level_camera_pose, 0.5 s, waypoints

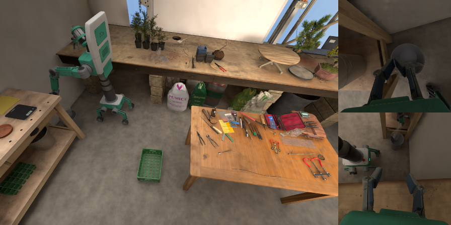R -1229 1043 1915, -18 85 -50, -94 0 35, 59. L -1493 1535 1333, -43 89 -12, 12 19 97, 3. Base. Camera 2086, 5 78 63, 100 -6 0
R193761729482585450406500535059 L127884583457589488512519597003 B500500500

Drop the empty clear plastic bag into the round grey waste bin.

R193760729 L127898583456589487511520597001
